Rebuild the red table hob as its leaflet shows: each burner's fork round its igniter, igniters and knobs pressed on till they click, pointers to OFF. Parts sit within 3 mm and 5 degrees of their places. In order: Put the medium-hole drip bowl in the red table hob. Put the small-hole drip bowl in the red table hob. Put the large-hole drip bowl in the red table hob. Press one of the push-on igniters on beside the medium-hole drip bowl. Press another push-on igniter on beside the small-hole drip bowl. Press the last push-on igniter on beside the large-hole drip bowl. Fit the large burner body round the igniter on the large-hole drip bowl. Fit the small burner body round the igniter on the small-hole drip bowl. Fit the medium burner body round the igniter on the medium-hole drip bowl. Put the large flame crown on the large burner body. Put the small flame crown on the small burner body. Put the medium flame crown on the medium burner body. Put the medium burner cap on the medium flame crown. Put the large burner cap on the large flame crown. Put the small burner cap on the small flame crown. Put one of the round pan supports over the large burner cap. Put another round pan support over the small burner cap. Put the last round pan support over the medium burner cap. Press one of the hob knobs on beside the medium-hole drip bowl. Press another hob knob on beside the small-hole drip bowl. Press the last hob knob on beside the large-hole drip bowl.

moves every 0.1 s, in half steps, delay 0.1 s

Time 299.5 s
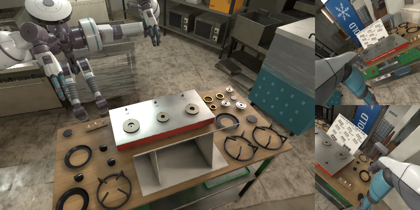C544 R387635423500600500548501412119t521486652i530630654m506630655e266617421 L488628534500600499452501588119t521514652i530370654m506370654e486651640

hold
R500494500 L500494500
R499480501e509502498 L499482501e500486497
R500464503e511494498 L499466501e500472497
R500452503e510478502 L499452501499500499500e499456499
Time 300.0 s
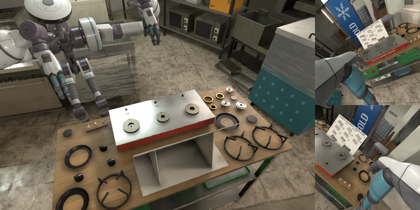C544 R387631423500600500548500412119t521486652i530630654m506630655e268616421 L488624534500600499452501588119t521514652i530370654m506370654e486648639

R499446501e510470502 L500444503e500446503
R499446499e508470503 L501446501e500448500
R500452500e506468503 L500452500e499450501
R501456499e504466504 L500456497e499454501
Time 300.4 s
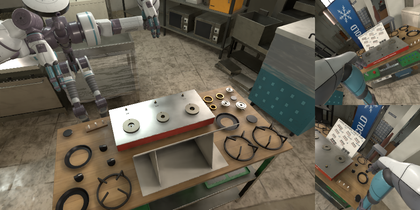C544 R386620423500600500548500412119t521486652i530630654m506630655e269609421 L488613534501600499452501588119t521514652i530370654m506370654e486637640

R500458500e503464503 L500456500e498454504
R500456500e503464503 L500456500e498454504
R500458500e503466503 L500458500e497456503
R501470499e500470503 L501468499e499464499
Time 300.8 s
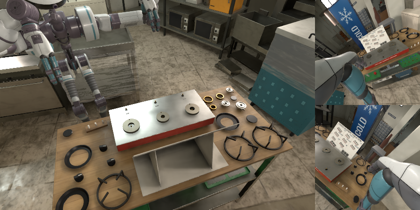C544 R386610423500600500548500412119t521486652i530630654m506630655e270602422 L488603534501600499452501588119t521514652i530370654m506370654e486627641

R502486496e500484503 L501484499e499482499
R502500496 L500498497501500501500e502496496
R501504499 Le501502499
R500498500
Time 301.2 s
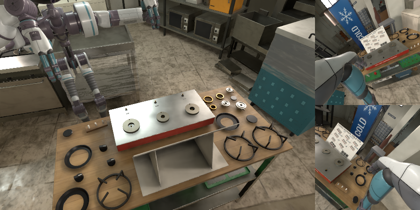C544 R387610423500600501548501412119t521486652i530630654m506630655e270600422 L488602534500600500452500588119t521514652i530370654m506370654e486625640

hold
hold
hold
B501503499
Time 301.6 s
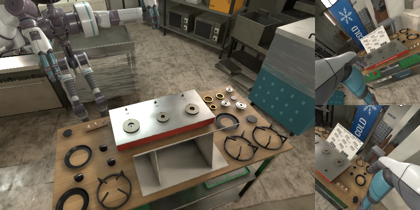C544 R386609423500600500548500412119t521486652i530630654m506630655e270600422 L488601534500600500452500588119t521514652i530370654m506370654e486625640

B503506499
B504509498
L506502500 B505512498
B506515497
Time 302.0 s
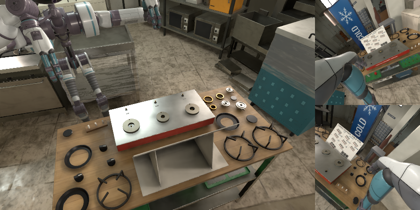C544 R389609423500600500547500412119t521486652i530630654m506630655e273600423 L492601533500600500452501588119t521514652i530370654m506370654e490625640

B508517497
B509520496
B510523496
B511526495
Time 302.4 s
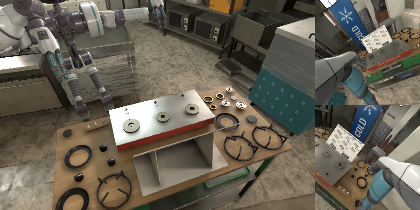C544 R396609423500600500546500411119t521486652i530630654m506630655e280600424 L500601532500600500453501588119t521514652i530370654m506370654e499625639

B512528495
B512530494
B513531494
B515533493
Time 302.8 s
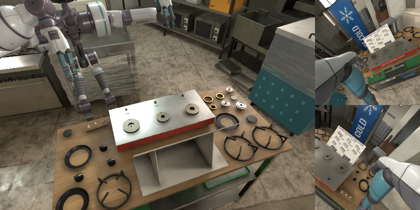C544 R407609423500600500545500411119t521486652i530630654m506630655e291600426 L513601531500600500455501589119t521514652i530370654m506370654e514624637

B516535493
B516537493
B516538493
B517539492
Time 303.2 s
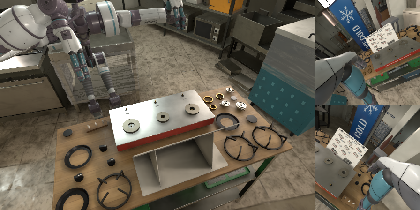C544 R421609422500600500543500410119t521486652i530630654m506630655e304600428 L528602528500600500457500590119t521514652i530370654m506370654e532624634

B517540492
B518541492
B518541492
B518541492
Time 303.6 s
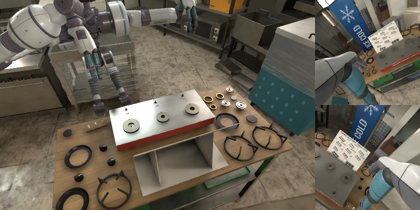C544 R436609422500600500541500409119t521486652i530630654m506630655e319600430 L546601525500600500459501591119t521514652i530370654m506370654e551624631

B517541492
B517540492
B517539492
B517539492
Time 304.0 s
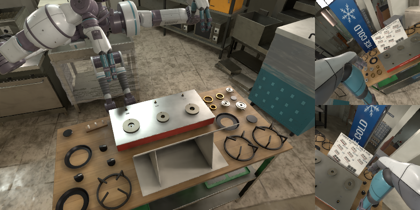C544 R450609421500600500539500408119t521486652i530630654m506630655e334600432 L563601521500600499461501592119t521514652i530370654m506370654e571624627

B517538493
B516537493
B515535493
B515534493
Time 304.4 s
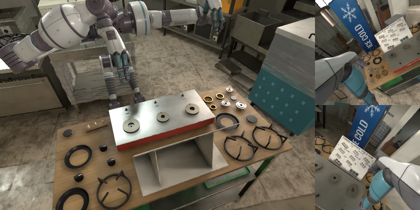C544 R464609419500600500537501407119t521486652i530630654m506630655e348600433 L579602517500600500463500593119t521514652i530370654m506370654e589624623

B514532494
B513530494
B512527495
B511525495
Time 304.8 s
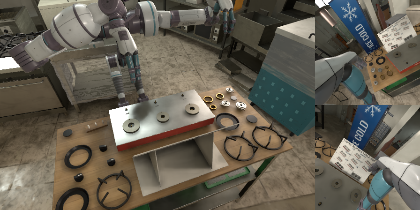C544 R475609418500600500535500406119t521486652i530630654m506630655e359600434 L591602514500600500465500594119t521514652i530370654m506370654e603624620

B510523496
B508520496
B507517497
B506515497
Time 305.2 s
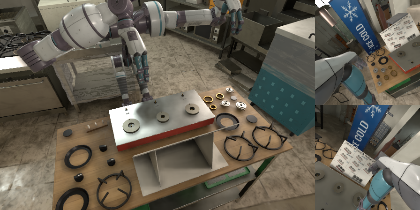C544 R483609417500600500534501406119t521486652i530630654m506630655e367600434 L600602512500600500466500594119t521514652i530370654m506370654e613624617

B505512498
B504509498
B503506499
hold
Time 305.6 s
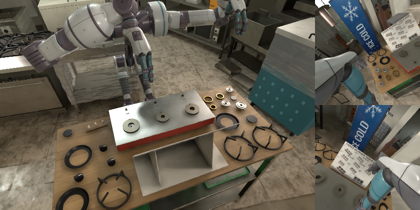C544 R486609417500600500534501406119t521486652i530630654m506630655e371600435 L604602511500600499466500594119t521514652i530370654m506370654e618624616

hold
hold
hold
Li501500500
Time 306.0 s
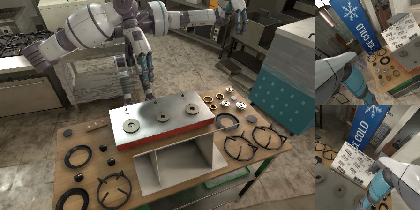C544 R486609417500600500534500406119t521486652i530630654m506630655e371600435 L603601511500600499466501594119t521514652i530370654m506370654e618624616

Li502500500m501500500
Li503500500m502500500
Lm503500500
hold
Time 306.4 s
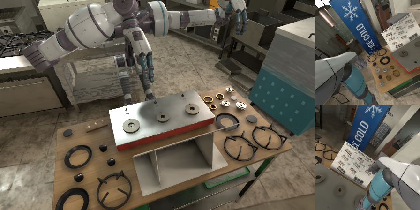C544 R486609417500600500534500406119t521486652i530630654m506630655e371600435 L604601511500600499466501594119t521514652i533371654m508370654e618624616

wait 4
Ri501500500
Ri502500500m501500500
Ri503500500m503500500
hold
Rm502500500
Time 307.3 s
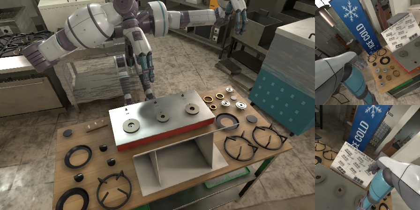C544 R486609417500600500534500406119t521486652i532629654m508630655e371600435 L604601511500600499466501594119t521514652i533371654m509370654e618624616

hold
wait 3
L501502499
L502502496
L500506492
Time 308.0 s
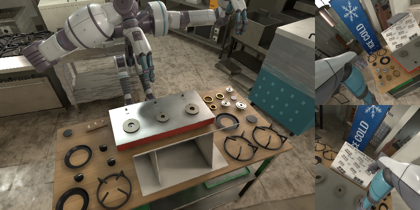C544 R486609417500600500534500406119t521486652i533629654m509630655e371600435 L604602510500600499466501594119t521514652i533371654m509370654e618624616

L502508487499498501500
L505510485500498503500e502502493
L505512482500498503500e502502490
L505516476499496501500e502502490
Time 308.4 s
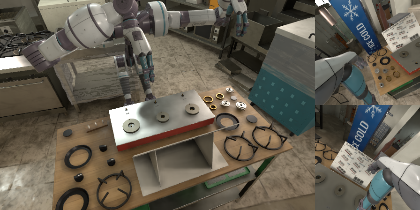C544 R486609417500600500534500406119t521486652i533629654m509630655e371600435 L605604507498600499465500594119t521514652i533371654m509370654e618624615

L505520473499496501500e502504490
L505522473e502504490
L507522469499496501500e502500490
L507526466500496503500e503504486
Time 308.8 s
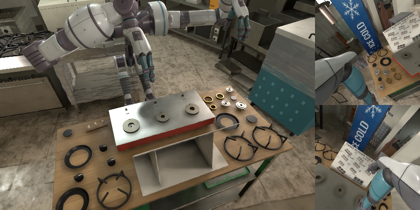C544 R486609417500600500534500406119t521486652i533629654m509630655e371600435 L606608501497600499462500593119t521514652i533371654m509370654e619624614

L508528465500496503500e503504486
L507530463499496501500e503508486
L509532462499494501500e503508489
L507534461499494501500e503506486
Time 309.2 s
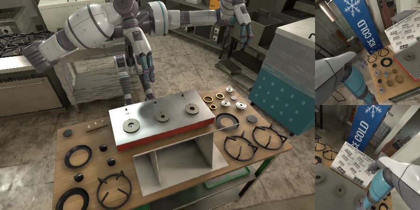C544 R486609417500600500534501406119t521486652i533629654m509630655e371600435 L608615494496600499459499591119t521514652i533371654m509370654e619624611

L509536459499494501500e503504486
L509540459499496501500e502500487
L509540459499494501500e502496487
L510542461e502492493
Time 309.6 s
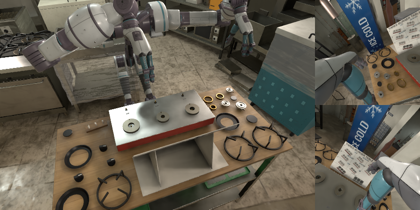C544 R486609417500600500534500406119t521486652i533629654m509630655e371600435 L609623485494600499456498590119t521514652i533371654m509370654e620624608

L510544464499494499500e502492493
L511544465499494499500e502490496
L510544466499494499500e502490496
L511546468500494500500e503492497
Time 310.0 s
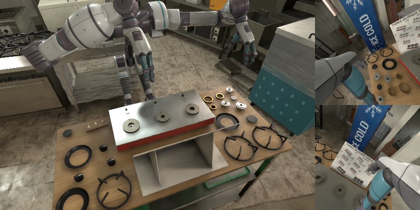C544 R486609417500600500534500406119t521486652i533629654m509630655e371600435 L612632478495600499452499588119t521514652i533371654m509370654e620624605

L511546471e502490496
L511546474499496499500e500492494
L511544476500494497500e502492496
L511546479500496497500e502492496
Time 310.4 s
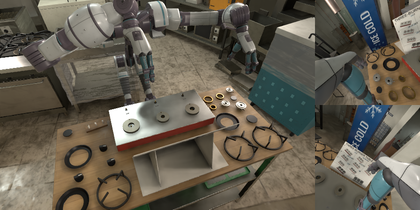C544 R486609417500600500534500406119t521486652i533629654m509630655e371600435 L614642472495600500449498586119t521514652i533371654m509370654e621622603

L511542479499496499500e501492499
L511540482499496499500e500492494
L512540486500496497500e501492499
L510540488e500494494
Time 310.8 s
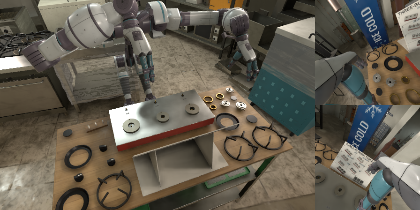C544 R486609417500600500534500406119t521486652i533629654m509630655e371600435 L616651468497600500447499585119t521514652i533371654m509370654e621621602

L512534489500498497500e501496501
L510530491500498497500e501494501
L510530493500496497500e501494501
L507526493e500496497
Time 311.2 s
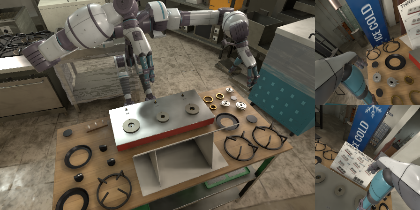C544 R486609417500600500534500406119t521486652i533629654m509630655e371600435 L619658466499600500445499584119t521514652i533371654m509370654e621620602

L506522495e500498497
L504520496499500499500e500498500
L506516497500498497500e501496501
L504512499
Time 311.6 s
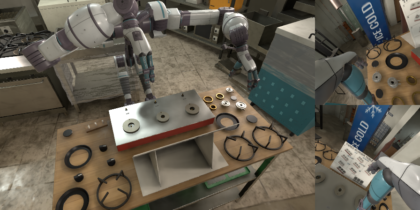C544 R486609417500600500534501406119t521486652i533629654m509630655e371600435 L620662465500600500444500583119t521514652i533371654m509370654e621619601

L501506499
L500506500
hold
hold
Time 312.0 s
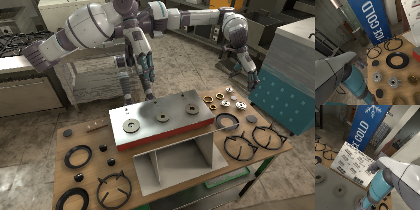C544 R486609417500600500534500406119t521486652i533629654m509630655e371600435 L620663465500600500444500583119t521514652i533371654m509370654e621619601

hold
R473514492500502500500t500503501i501495501m500497500 Lt500497501i501505501m500503500
R446530482500504500500t500504501m500495500 Lt500496501m500505500
R419542474500506500500t500504501m500495500 L500498500t500496501m500505500
R409546472500506500500t500503501i500498500m500498500 Lt500497501i500502500m500502500
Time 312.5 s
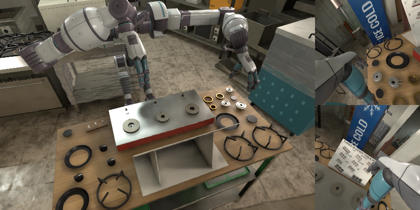C544 R477614414500600500531500405114t522490653i534624655m509626654e361604437 L621663465500600500444500583114t522510653i534376655m509374654e621619601

R406550472500508500500i499500500m500499500 Li499500500m500501500
R408550471500508500500i500501500 Li500499500
R408550468500508500500i500501500 Li500499500
R406550469500508500500
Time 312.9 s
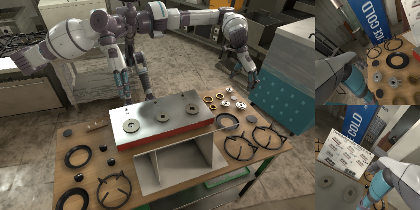C544 R457625407500600500526500403113t522492653i534625655m509625654e342612445 L621663465500600500444500583113t522508653i534375655m509375654e621619601

R405550471500506500500e416522556
R405550471500506500500e423518558
R406550469500508500500e423520561
R408552471500508500500e433518560 L500502500
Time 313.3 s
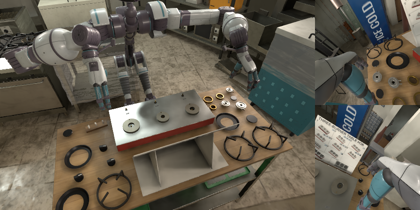C544 R437635401500600500521500402112t522492654i534625655m509625654e325617458 L621663465500600500444500583113t522508654i534375655m509375654e621619601

R408548471500508500500e437512561
R406548469500508500500
R406550469500508500500
R406552472500506500500
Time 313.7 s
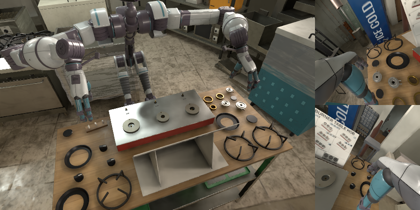C544 R417646394500600501515500401112t522492654i534625655m509625654e312619471 L621663465500600500444500583113t522508654i534375655m509375654e621619601

R408550471499506501500
R406548469499508501500
R406548469500508500500
R409548472500508500500
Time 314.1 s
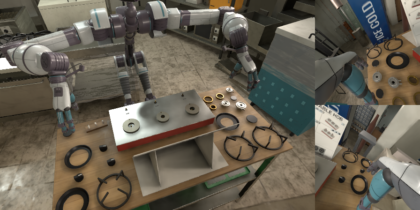C544 R398656388500600501511501401112t522492654i534625655m509625654e303620483 L621663465500600500444500583113t522508654i534375655m509375654e621619601

R420542476
R436534480497504500500
R464520487
R487508495500502500500
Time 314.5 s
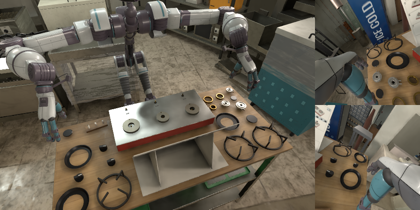C544 R384663384500600500507500400112t522492654i534625655m509625654e298619490 L620663465500600500444500583113t522508654i534375655m509375654e621619601

hold
hold
hold
hold
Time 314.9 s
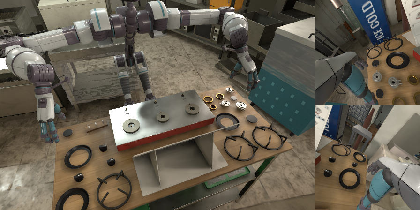C544 R384664383500600500507500400112t522492654i534625655m509625654e298620490 L621663465500600500444500583113t522508654i534375655m509375654e621619601

R512502486500508500500
R525508468500516500500
R538518438500518500500e542518434
R543524414499516501500e559516416
R544524397499514501500e566524415
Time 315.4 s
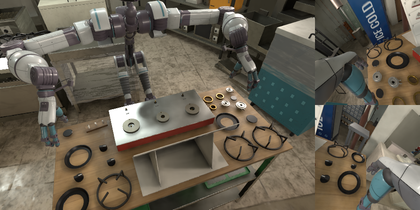C544 R390666375501600500497500400112t522492654i534625655m509625654e307623477 L621663465500600500444500583113t522508654i534375655m509375654e621619601

R541522394499510501500e571526418
R538522394499508501500e575518420
R537526395499508501500
R540526395497508500500
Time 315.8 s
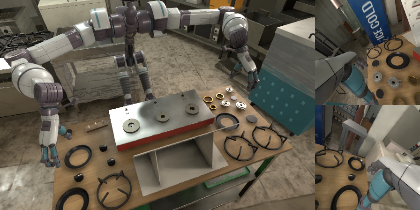C544 R398671353500600501489501401112t522492654i534625655m509625654e323627460 L620663465500600500444500583113t522508654i534375655m509375654e621619601

R538526394497506500500
R537532395496506501500
R535536397496506501500
R535544402496506501500
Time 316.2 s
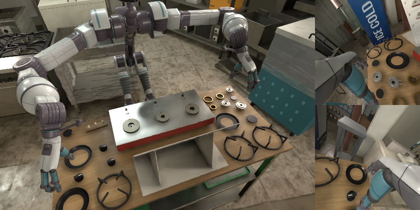C544 R406677331500600501485501401112t522492654i534625655m509625654e342631447 L621663465500600500444500583113t522508654i534375655m509375654e621619601

R532552411496504501500
R524554434
R513550461497502500500
R504530483
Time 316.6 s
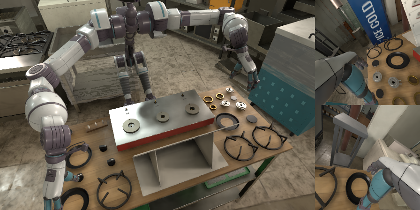C544 R412688314500600501482501402112t522492654i534625655m509625654e357635439 L621663465500600500444500583113t522508654i534375655m509375654e621619601

R499510496
hold
hold
R500508500
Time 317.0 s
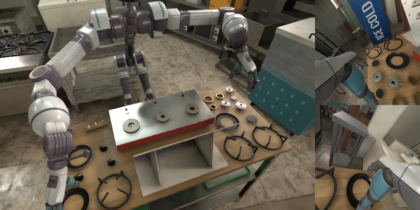C544 R412690313500600500482500402112t522492654i534625655m509625654e358636439 L620663465500600500444500583113t522508654i534375655m509375654e621619601

R497518500
R497526500
R499528501
R500524500
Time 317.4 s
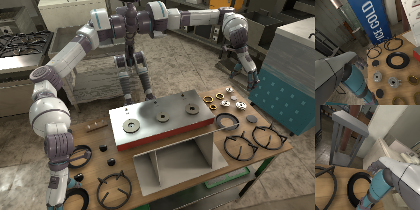C544 R412694313500600500482500402112t522492654i534625655m509625654e358638440 L621663465500600500444500583113t522508654i534375655m509375654e621619601

R500518500
R500510500
R500510500
hold
